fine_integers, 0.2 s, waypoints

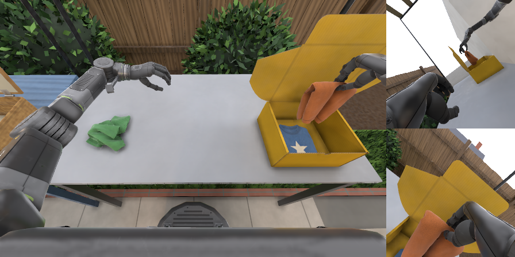R 463 -458 315, 35 3 -94, 94 7 35, 1, tips 15 34 125, 22 50 126, 2 49 126, -13 88 122, -28 95 107. L 589 122 202, 6 -67 -74, -7 74 -67, 33, tips 15 -23 124, 21 -71 125, 4 -71 125, -12 -72 121, -28 -74 109. Base. Head 0 54. Camera 73 -2 630, 57 0 -82, 0 -100 0
46344,-45840,31451,19570,21102,3807,88,1535,3350,12456,2188,4994,12556,169,4883,12620,-1267,8759,12165,-2812,9478,10711,58911,12177,20158,-1349,28977,-11141,3304,1500,-2275,12406,2108,-7074,12498,394,-7084,12525,-1249,-7195,12121,-2753,-7360,10893,0,0,0,15,9494

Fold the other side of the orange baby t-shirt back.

46783,-46517,30270,19428,20952,4037,0,1901,6757,10892,1841,2962,11611,535,3807,11998,-1294,8744,12141,-2805,9501,10752,58915,12203,20150,-1352,28975,-11155,3312,1484,-2327,12424,2101,-7080,12482,392,-7079,12528,-1247,-7200,12117,-2746,-7366,10891,15,0,2,19,9476
